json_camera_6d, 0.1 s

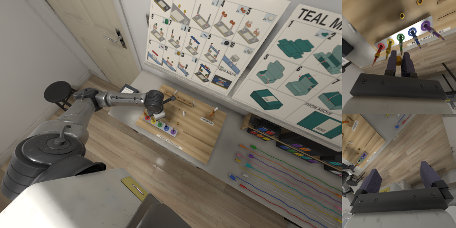R 348 212 152, 0 36 93, 50 81 -32, 94. L -70 7 651, 0 36 93, 42 85 -33, 15. Base. Head 37 69. Camera 814, 0 -36 -93
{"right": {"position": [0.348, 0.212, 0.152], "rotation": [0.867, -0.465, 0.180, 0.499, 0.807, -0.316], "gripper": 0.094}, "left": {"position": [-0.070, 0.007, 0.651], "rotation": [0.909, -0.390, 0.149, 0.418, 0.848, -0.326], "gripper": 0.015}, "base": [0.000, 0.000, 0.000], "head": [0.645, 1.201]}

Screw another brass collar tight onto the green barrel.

{"right": {"position": [0.348, 0.212, 0.152], "rotation": [0.867, -0.465, 0.180, 0.499, 0.807, -0.316], "gripper": 0.094}, "left": {"position": [-0.070, 0.016, 0.651], "rotation": [0.860, -0.475, 0.187, 0.510, 0.800, -0.316], "gripper": 0.000}, "base": [0.000, 0.000, 0.000], "head": [0.644, 1.200]}
